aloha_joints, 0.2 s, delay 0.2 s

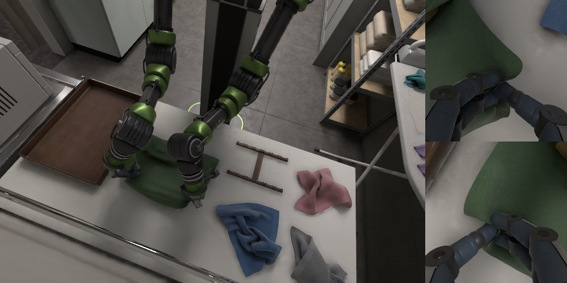R joints -15 33 71 -34 -79 -121, 702 -119 917, 5 1 -100, -72 70 -3, 0, tips 0 -7 145, 12 2 147, -12 4 147. L joints -15 32 73 -35 -80 -120, 698 117 917, 6 -1 -100, 71 70 3, 0, tips 0 7 145, 12 -4 147, -12 -3 147. Torso joints 649. Base. Camera 864 177 1628, -48 -8 -87, -32 94 9
[-0.268, 0.554, 1.267, -0.605, -1.393, -2.099, 0.00, 0.000, 0.007, 0.145, 0.012, -0.004, 0.147, -0.012, -0.003, 0.147, -0.261, 0.568, 1.245, -0.600, -1.387, -2.109, 0.00, 0.000, -0.007, 0.145, 0.012, 0.002, 0.147, -0.012, 0.004, 0.147, 0.649, 0.000, 0.000, 0.000]

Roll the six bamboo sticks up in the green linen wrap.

[-0.300, 0.379, 1.547, -0.681, -1.295, -2.043, 0.00, 0.000, -0.017, 0.130, 0.012, 0.016, 0.135, -0.012, 0.018, 0.135, -0.294, 0.388, 1.538, -0.677, -1.294, -2.056, 0.00, 0.000, 0.020, 0.129, 0.012, -0.021, 0.135, -0.012, -0.018, 0.135, 0.649, 0.000, 0.000, 0.000]
